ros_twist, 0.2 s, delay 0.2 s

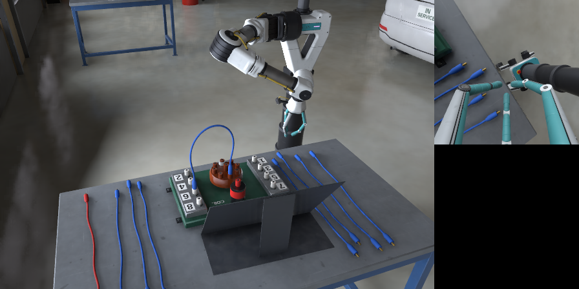R 285 -153 87, -22 -2 -98, -56 82 10, 24, tips 0 -18 199, 16 9 199, -16 9 199. Base. Camera 1596 -787 935, -82 18 -54, 22 98 -1

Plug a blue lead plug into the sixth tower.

twist: {linear: {x: 0.148, y: -0.119, z: -0.045}, angular: {x: -0.10, y: 0.59, z: 0.13}}
gripper: {position: 0.023}
thumb: {thumb_x: 0.000, thumb_y: 0.000, thumb_z: 0.000}
index: {index_x: 0.000, index_y: 0.000, index_z: 0.000}
middle: {middle_x: 0.000, middle_y: 0.000, middle_z: 0.000}
cmd_vel: {linear: {x: 0.000, y: 0.000}, angular: {z: 0.00}}
